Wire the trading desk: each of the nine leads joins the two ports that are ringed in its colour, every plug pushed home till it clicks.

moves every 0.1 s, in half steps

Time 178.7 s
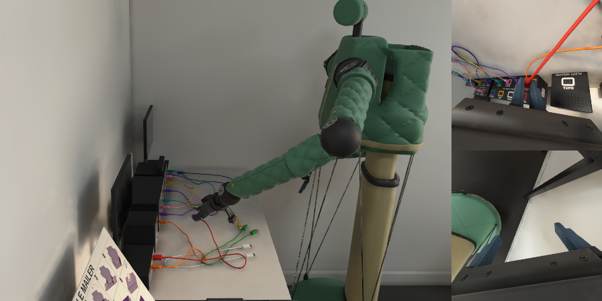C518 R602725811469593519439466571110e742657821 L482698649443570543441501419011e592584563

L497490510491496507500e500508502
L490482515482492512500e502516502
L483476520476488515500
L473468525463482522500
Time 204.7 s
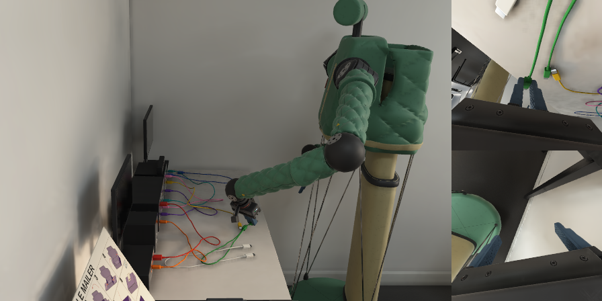C518 R602725811469593519439466571110e742657821 L539705662534583544421500561014e597594564

L468396482500446500500
L461398477500436500500
L455396474500432500500
L457400472500432500500
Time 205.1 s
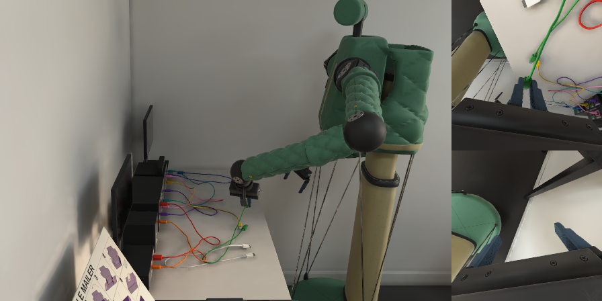C518 R602725811469593519439466571110e742657821 L532686658515584553404500527014e608575557

L457400472500432500500
L459402473500432500500
L459402471500432500500
L460400469500432500500e551434494
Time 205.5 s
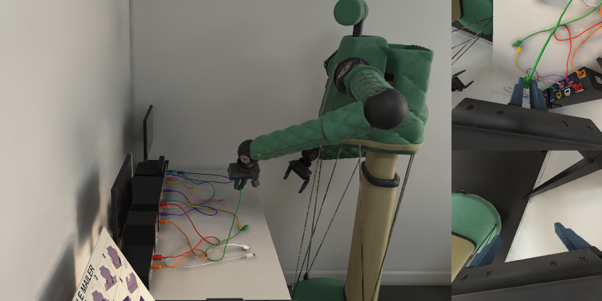C518 R602725811469593519439466571110e742657821 L521662650484584552405501469014e619558555

L460396469500432502500e546444500
L460390467500434502500e544448502
L462386469502436500500e544454500
L463382471502438500500
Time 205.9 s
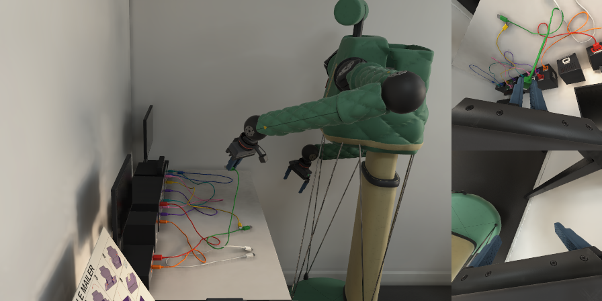C518 R602725811469593519439466571110e742657821 L512639643461584538430500428014e628547555

L467378474502442502500
L474380479502450502500
L476378481502454502500
L478376485500460502500
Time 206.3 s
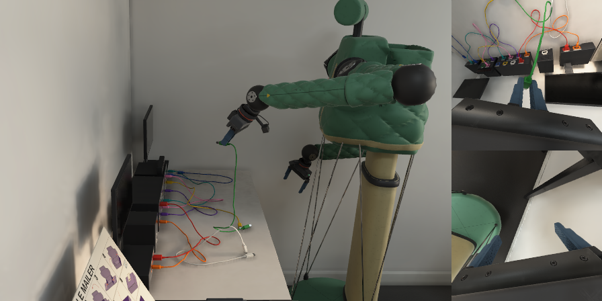C518 R602725811469593519439466571110e742657821 L506613637448583521463500407014e634542555

L481378490499466504500
L485376492501470504500e498510500
L489378495501476504500e492516499
L488376498499480504500
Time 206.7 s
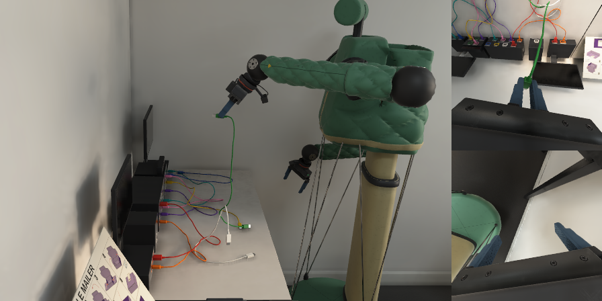C518 R602725811469593519439466571110e742657821 L502587635442581509485500401014e633544555

L490372501499482506500
L492374503499484506500
L494374503501486506500
L493376511501486506500
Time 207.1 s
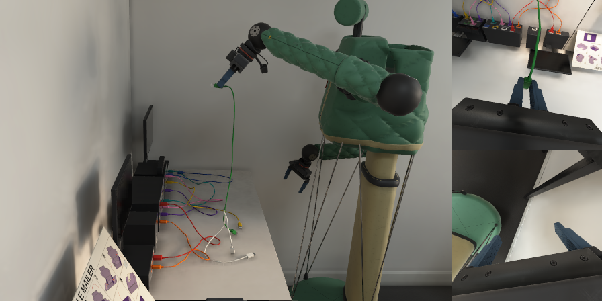C518 R602725811469593519439466571110e742657821 L499560635439579502498500400014e623550555

L493386527499486504500
L492406549498488504500
L492436576498492504500e346562539
L494462596500496502500e355544548
